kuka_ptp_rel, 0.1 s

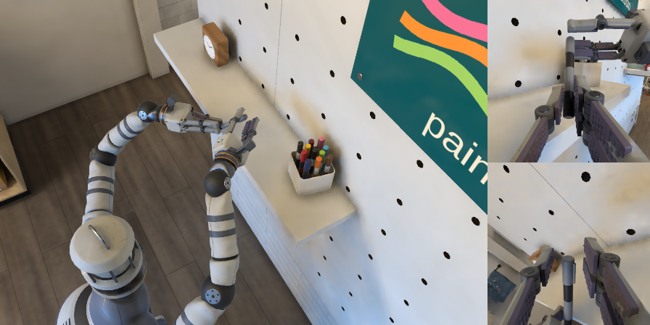R joints 144 -4 115 50 73 47 73, 528 164 1375, 73 68 -5, 46 -54 -71, 36. L joints 119 70 125 93 132 42 -20, 474 248 1300, 64 -76 14, -77 -64 5, 12. Torso joints 402. Camera 118 -564 2330, 28 51 -81, 87 -49 0

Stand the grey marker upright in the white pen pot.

L: GRIP(7.2)
